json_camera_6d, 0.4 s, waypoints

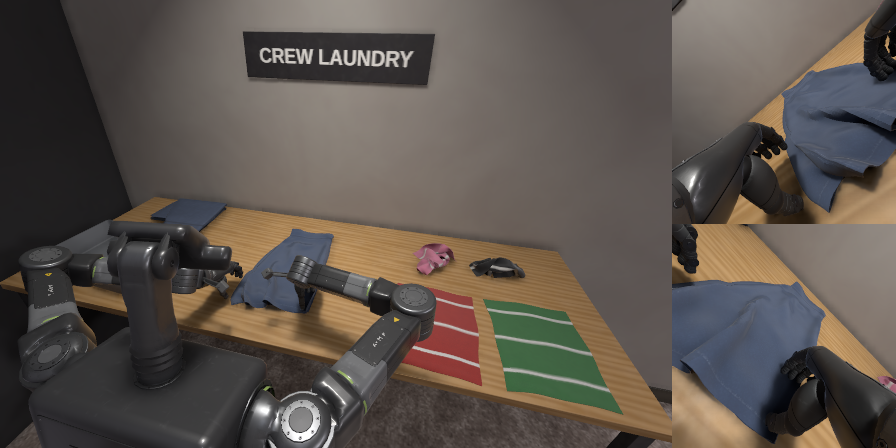R -106 241 1009, -2 86 51, 2 -51 86, 60, tips 15 9 125, 21 84 126, 4 84 125, -12 85 121, -28 87 110. L -347 203 1034, 9 66 75, -31 73 -61, 67, tips 13 -2 124, 21 -84 125, 4 -84 125, -13 -84 122, -28 -87 109. Base. Camera 733, 2 -87 -50
{"right": {"position": [-0.106, 0.241, 1.009], "rotation": [-1.000, -0.028, 0.005, 0.019, -0.511, 0.859], "gripper": 0.060, "thumb": [0.015, 0.009, 0.125], "index": [0.021, 0.084, 0.126], "middle": [0.004, 0.084, 0.125], "ring": [-0.012, 0.085, 0.121], "little": [-0.028, 0.087, 0.110]}, "left": {"position": [-0.347, 0.203, 1.034], "rotation": [0.946, 0.180, -0.271, -0.312, 0.732, -0.605], "gripper": 0.067, "thumb": [0.013, -0.002, 0.124], "index": [0.021, -0.084, 0.125], "middle": [0.004, -0.084, 0.125], "ring": [-0.013, -0.084, 0.122], "little": [-0.028, -0.087, 0.109]}, "base": [0.000, 0.000, 0.000]}

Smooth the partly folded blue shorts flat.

{"right": {"position": [-0.106, 0.246, 1.010], "rotation": [-1.000, -0.028, 0.006, 0.020, -0.511, 0.859], "gripper": 0.041, "thumb": [0.016, 0.015, 0.125], "index": [0.021, 0.081, 0.126], "middle": [0.004, 0.082, 0.125], "ring": [-0.012, 0.077, 0.121], "little": [-0.028, 0.080, 0.109]}, "left": {"position": [-0.330, 0.172, 1.016], "rotation": [0.945, 0.181, -0.271, -0.314, 0.734, -0.603], "gripper": 0.061, "thumb": [0.015, -0.009, 0.124], "index": [0.021, -0.084, 0.125], "middle": [0.004, -0.085, 0.125], "ring": [-0.013, -0.085, 0.122], "little": [-0.028, -0.087, 0.109]}, "base": [0.000, 0.000, 0.000]}
